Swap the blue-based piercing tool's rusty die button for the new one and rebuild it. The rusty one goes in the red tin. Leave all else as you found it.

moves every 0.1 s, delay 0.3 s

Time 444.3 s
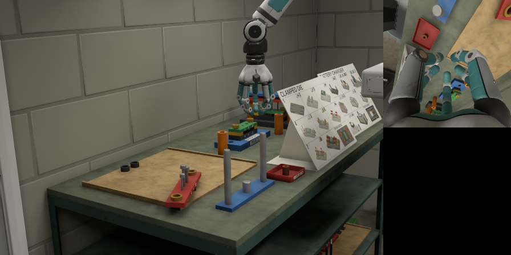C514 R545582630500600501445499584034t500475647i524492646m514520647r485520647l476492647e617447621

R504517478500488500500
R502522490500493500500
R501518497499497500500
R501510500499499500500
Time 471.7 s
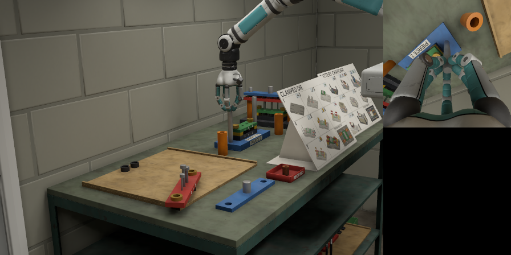C514 R530597717499600501418498558018t500484646i516495647m510514647r489514647l484495647e601483663

Rt500496501i504499501m502503501l496499501
hold
hold
hold
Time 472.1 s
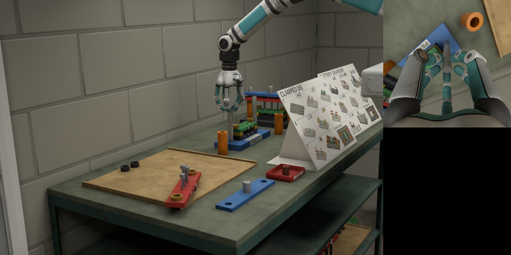C514 R530597717499600501418498558033t500476646i523493646m514520646r485520646l477493646e601483663

hold
R502492500t500499500i501500500m501500500l499500500
R502485500t500496500i504499500m503503500r498503500l496498500
R502478500t500492500i507497500m505506500r496506500l493497500
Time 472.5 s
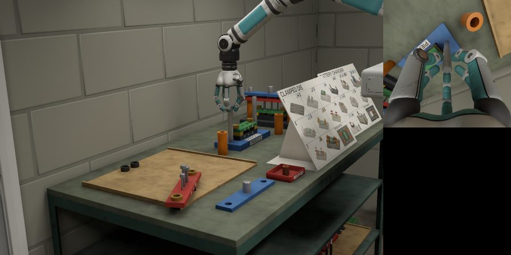C514 R530597717499600501418499558035t500475647i524492647m515521647r485520647l476492647e601483663

R503475501t500492500i508497500m505507500r496507500l492497500
R510473507t500495500r497505500
R519474515
R530486524500501500500
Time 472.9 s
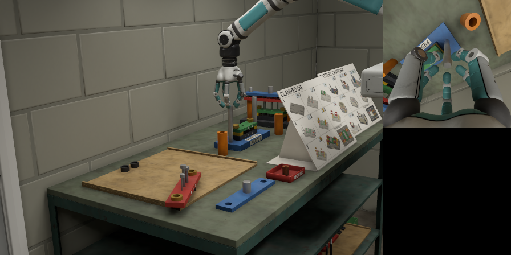C514 R530591717499600501418498558041t500471647i527491646m517523647r483523646l473491647e603480663

R538500531
R541507534
R541509534
R541509533
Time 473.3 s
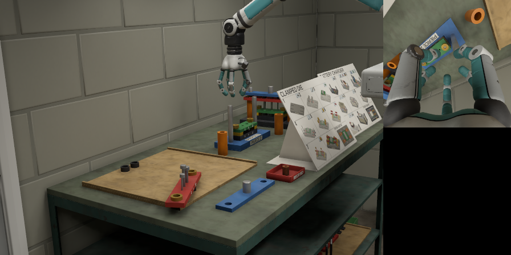C514 R537582723499600502419498558052t500466647i532489647m520528647r480527646l468489647e608474664

R541509532
R541509533500500499500
R541509533
R540509533
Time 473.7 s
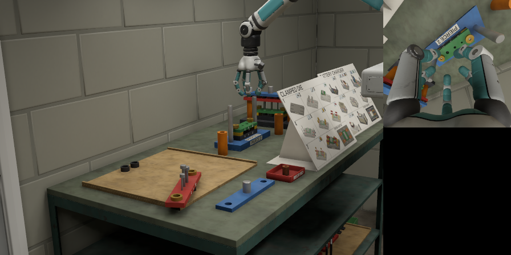C514 R554586739499600501419498558052t500466647i532489647m520528647r480528647l467489647e615474671

R540510532500500500500
R536517529
R531525525
R520529516
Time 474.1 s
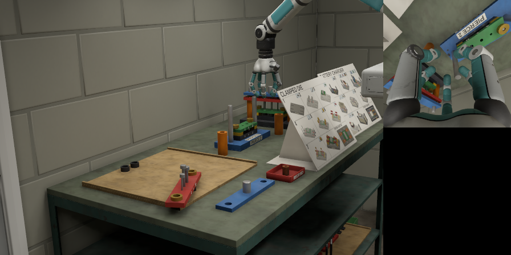C514 R572591753500600501419499558052t500466647i532489647m520528647r480528647l467489647e622477679

R511529508
R504524502
R502516500
R501508498500501500500
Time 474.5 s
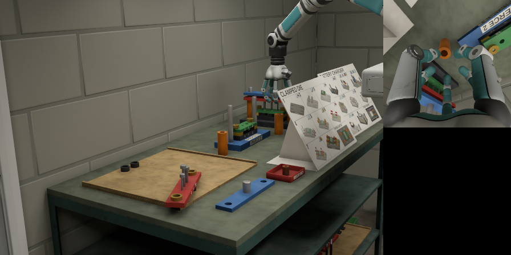C514 R585601764500600500419500558052t500466647i532489647m520528647r480528647l467489647e627485687

hold
R500499499500500500500
hold
hold
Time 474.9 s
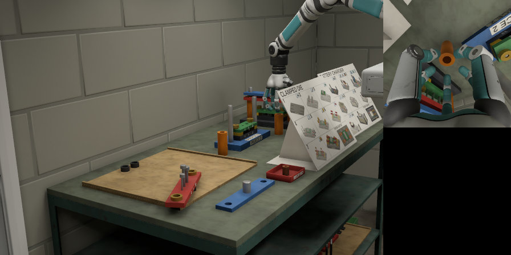C514 R586609765500600500419500559052t500466647i532489647m520528647r480528647l467489647e626490689

R501504499
R501509499500499500500
R501512499
R500512500500500500500
R500512499
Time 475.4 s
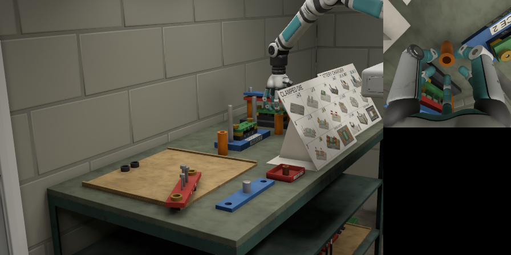C514 R586610765500600500419500559052t500466647i532489647m520528647r480528647l467489647e626491689

R501510499
R501505499
hold
hold
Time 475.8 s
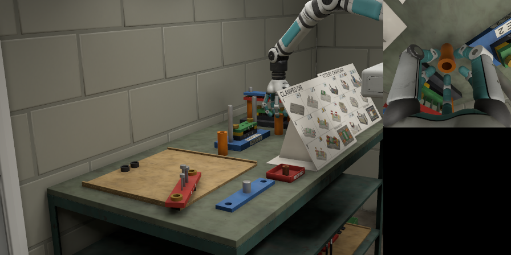C514 R586616765500600500419500558052t500466647i532489647m520528647r480528647l467489647e626495690

hold
hold
hold
R500499498
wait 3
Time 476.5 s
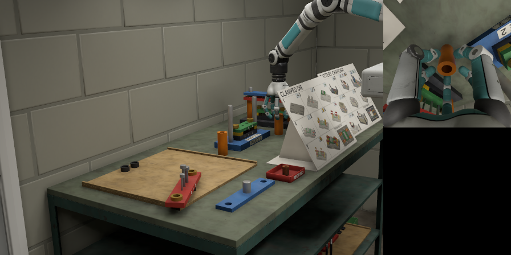C514 R586617765500600500419500558052t500466647i532489647m520528647r480528647l467489647e625496691

Rt500504500i497501500m497496500r502497500l504502500
Rt500507500i493502500m495493500r504494500l508503500
Rt500510500i491503500m493491499r506492500l510503499
Rt500511500i489504500m493491499r506491500l511504499
Rt500505500i495502500m496495500r503496500l506502500
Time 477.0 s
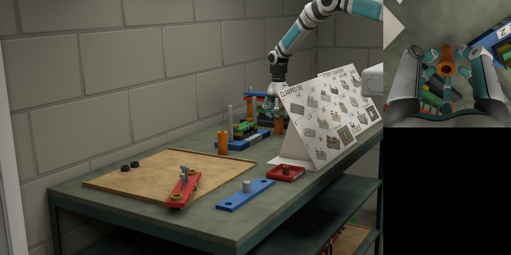C514 R586617765500600500419500558049t500468647i531490647m519526647r481526647l469490647e625496691

Rt500500499i495502500m500500499r500500499l500500499
Rt500505497i496501498m496495497r503494497l505501497
Rt500511496i489504495m492489494r507488494l513504494
Rt500515494i484505491m489484491r512483491l519506491
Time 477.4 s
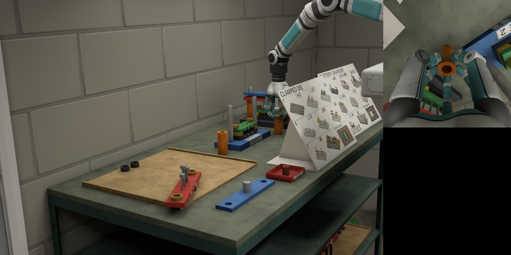C514 R586617765500600500419500558034t500475648i523493647m514520648r485521648l476493648e625496691

Rt500515493i483506490m488484490r512483490l520506490
hold
hold
Rr510482490
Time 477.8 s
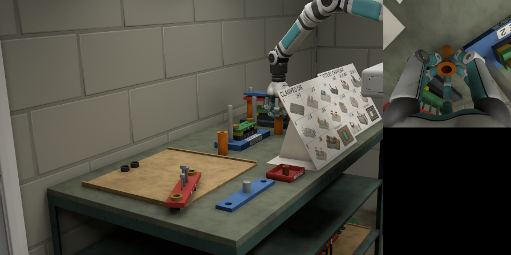C514 R586617765500600500419500558031t500477647i521493646m514518647r487520647l477493647e625496691

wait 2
R500492499
R500484499
R500475499
R500468499
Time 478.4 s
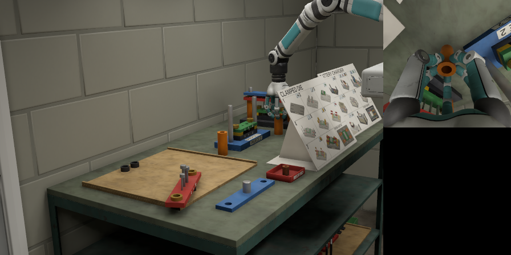C514 R586617765500600500419500558031t500477647i520493646m513519647r486520647l477493647e625496691

R498461498
R494456497
R487455497
R482456496
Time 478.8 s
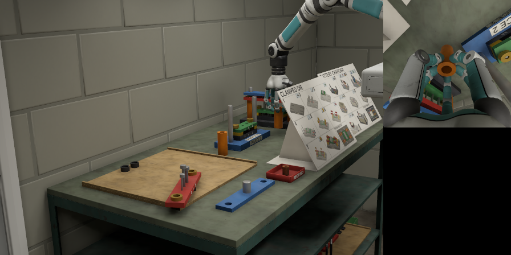C514 R585608765500600500419500558031t500477647i520493646m513519647r486520647l477493647e626490689

R477458495
R473459494
R472461494
R472461494
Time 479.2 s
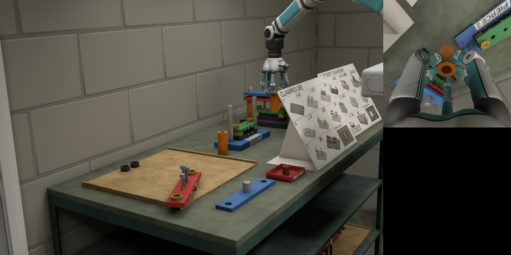C514 R580589764500600500419500558031t500477647i520493646m513519647r486520647l477493647e626481684

R472464494
R473472494
R480493496i484507491r509482490
R489512498
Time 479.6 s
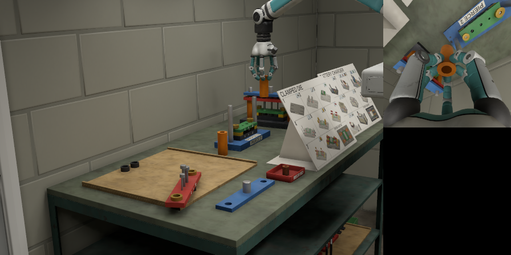C514 R568572762500600500419500558031t500477647i520493646m513519647r486520647l477493647e622479680

R497518499
R500512499
R502506499
hold
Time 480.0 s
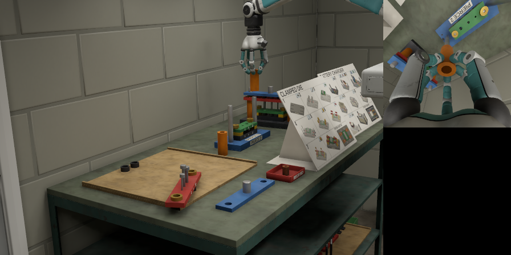C514 R559568760501600500419501558031t500477647i520493646m513519647r486520647l477493647e618483680

R501499499
hold
hold
R502500499
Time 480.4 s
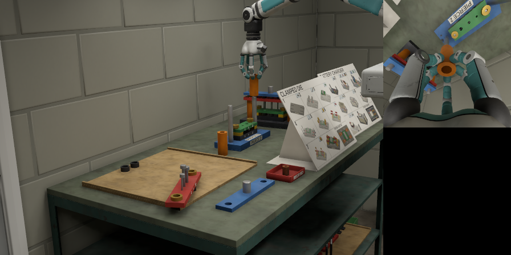C514 R558572760500600500419500558031t500477647i520493646m513519647r486520647l477493647e618484680

R502502500
R502504500501500499500
R502505500
R501503499
hold
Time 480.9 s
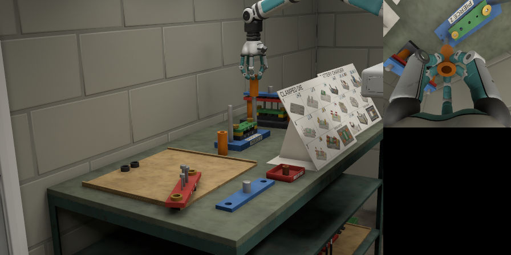C514 R559573760500600500419500558031t500477647i520493646m513519647r486520647l477493647e618484680

hold
R501506499t499515493m489484490r509481490l519507489
R501514499
R501521499
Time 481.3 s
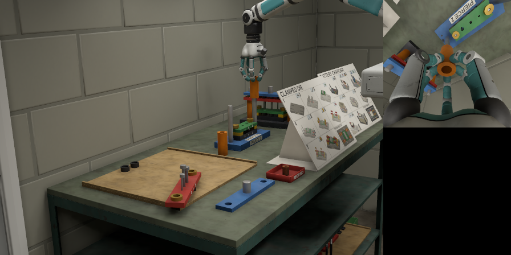C514 R559574760501600501419500558031t500477647i520493646m513519647r486520647l477493647e617485680

R501525499
R501526499
R502526499
R501526500
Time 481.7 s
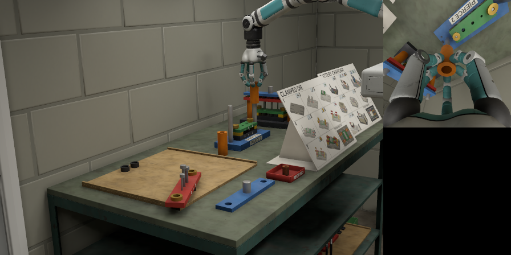C514 R559582760501600501419501558031t500477647i520493646m513519647r486520647l477493647e617487681

R501527499
R501526499
R501526499
R501526499
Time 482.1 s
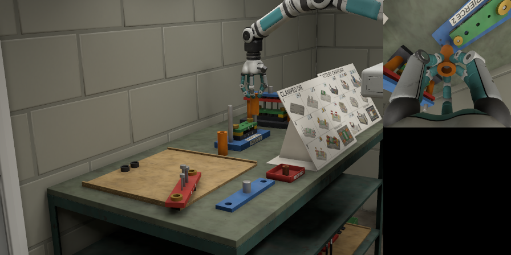C514 R559594760501600501419501558031t500477647i520493646m513519647r486520647l477493647e615493683

R501524499
R501519499
R501514499
R501507499
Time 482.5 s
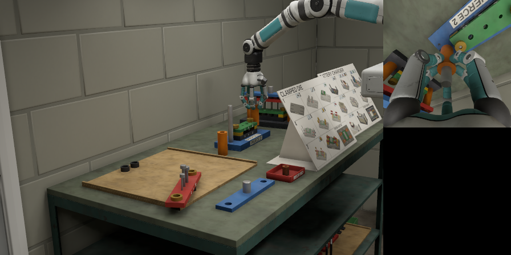C514 R559606760501600501419501558031t500477647i520493646m513519647r486520647l477493647e614500685

Rt499514493i485506492m490483490
hold
R501500499
Rt499511495i489505494m492488493r507485493l515506493
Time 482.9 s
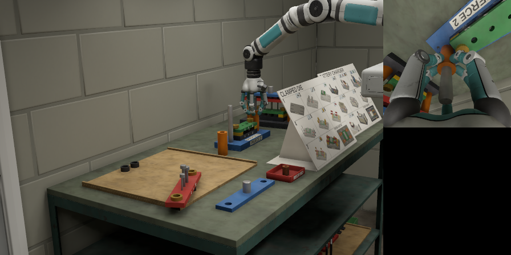C514 R559611760501600501419500558031t500477647i520493646m513519647r486520647l477493647e614505685

Rt500504498i496502498m497496498r502495498l505502498
Rt500499500i501500500m500501500r499500500l499500500
hold
Rt500499500m501500500r500501500
Ri501500500m501500500r500501500l500500499
Rt500497500i503499500m502502500r498502500l498499500
Rt500493499i508498499m504505499r496505499l494498499
Rt500491499i510497500m506508499r495506499l491497500
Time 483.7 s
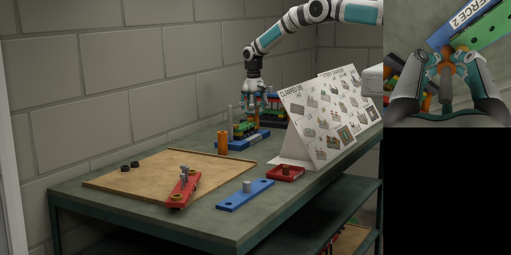C514 R559611760501600501419500558035t500475647i522493647m514520647r485522647l475492647e613505685

Rt500494500m505506500r497504500l494498500
Rr498502500
Ri501499500
hold
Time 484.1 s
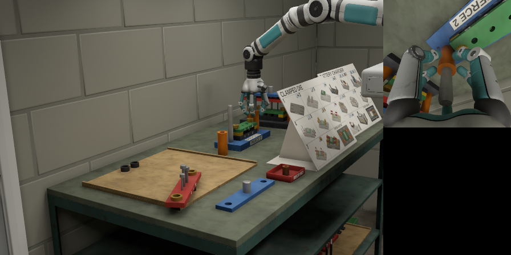C514 R559611760501600501419500558049t500467647i530491646m518526646r481527647l469490646e613505685

hold
R501492499
R501484499
R501478499
R501475499
R501475499
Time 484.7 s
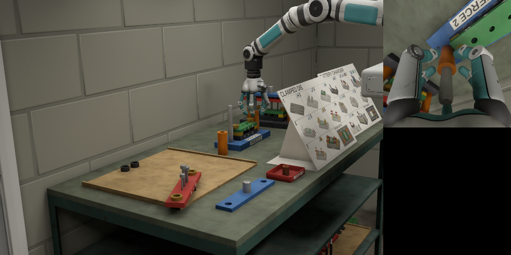C514 R559610760501600501419500558053t500466647i532489646m520528647r480528647l467490647e614504685

R501474500
R501475500
R501475499
R498472494
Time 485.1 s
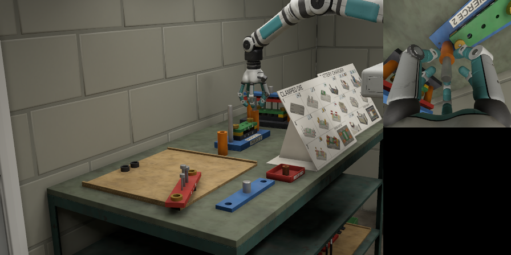C514 R559600760501600501419500558053t500466647i532489646m520528647r480528647l467490647e614497684

R494471488
R487478476
R480490464
R475498457
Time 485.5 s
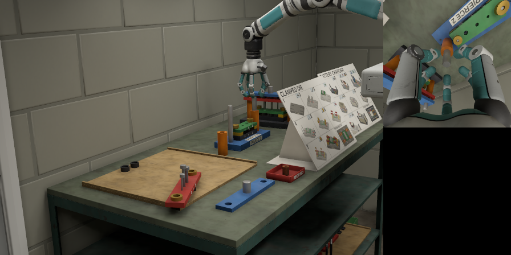C514 R558589759501600501419500558053t500466647i532489646m520528647r480528647l467490647e615491682

R474502456
R475504456
R475505456499500501500
R475504456
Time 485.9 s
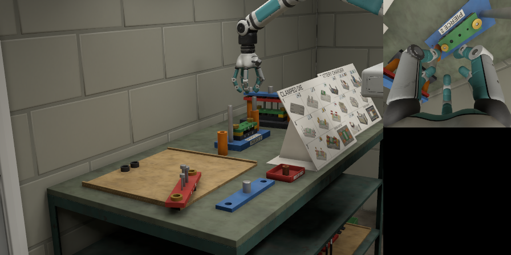C514 R550584746501600501419500558053t500466647i532489646m520528647r480528647l467490647e612482675

R475504456
R475504456
R475505456
R475507456
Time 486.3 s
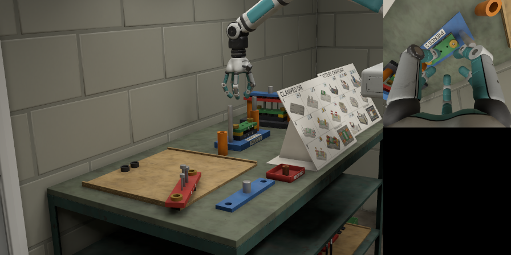C514 R539586726501600501419500558053t500466647i532489646m520528647r480528647l467490647e607477666

R476510458
R480520465
R485530473
R492534485499500501500
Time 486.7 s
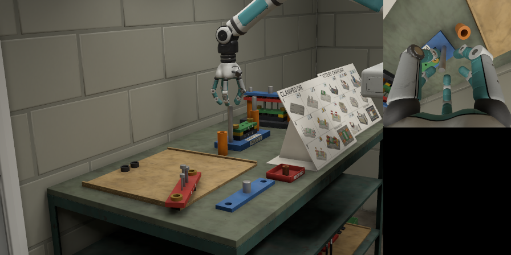C514 R527589707501600501419500558053t500466647i532489646m520528647r480528647l467490647e602476658

R498531495
R501523499
R501515499
R502507499
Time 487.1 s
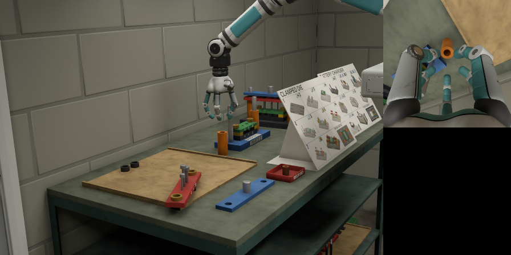C514 R520601695501600500419500558053t500466647i532489646m520528647r480528647l467490647e595483654

hold
hold
hold
R501499501
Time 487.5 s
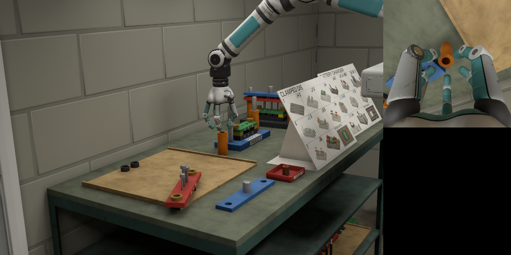C514 R520609694500600500419500558053t500466647i532489646m520528647r480528647l467490647e593487655

hold
R502502501
R502506502
R502510503
R502513502
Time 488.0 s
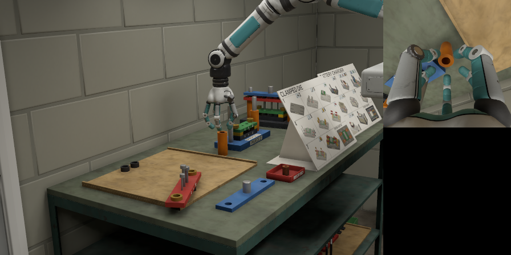C514 R520609695500600500419500558053t500466647i532489646m520528647r480528647l467490647e593487655

R502513501
R502511500
R502508500
hold
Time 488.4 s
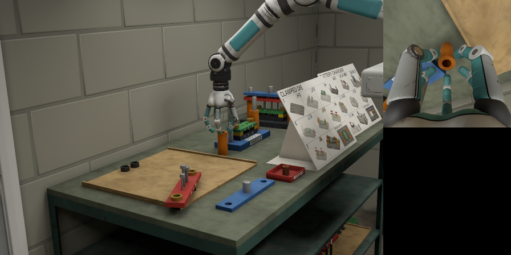C514 R520613695500600500419500558053t500466647i532489646m520528647r480528647l467490647e593490656

hold
hold
hold
hold
